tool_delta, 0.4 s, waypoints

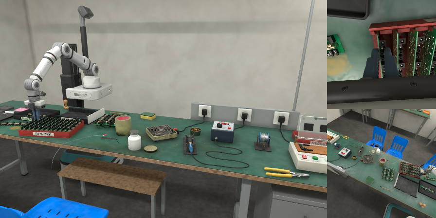R -823 516 1442, 0 100 -1, 99 0 -12, 8. Base. Camera 569, 0 30 95, 100 0 0

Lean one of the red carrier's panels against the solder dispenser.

R500502467500500500492 B500500500
